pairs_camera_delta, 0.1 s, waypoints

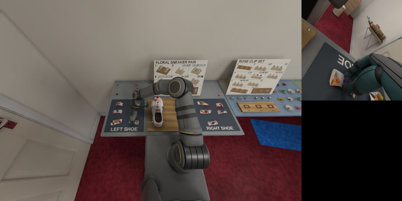R -127 158 756, -10 58 81, -36 74 -57, 10, tips 13 28 105, 20 49 106, 5 52 105. Base. Head 0 56. Camera 1536, 0 -56 -83

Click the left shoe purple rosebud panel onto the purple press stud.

position x=+1 y=-7 z=-11 rotation rx=+0.0 ry=+0.2 rz=-0.2 grip=-10 thumb thumb_x=+1 thumb_y=+15 thumb_z=-6 index index_x=-2 index_y=-8 index_z=-3 middle middle_x=+0 middle_y=-7 middle_z=-3 | base forward=+1 left=+0 turn_left=+0.0 | head pan=-0.5 tilt=-0.3
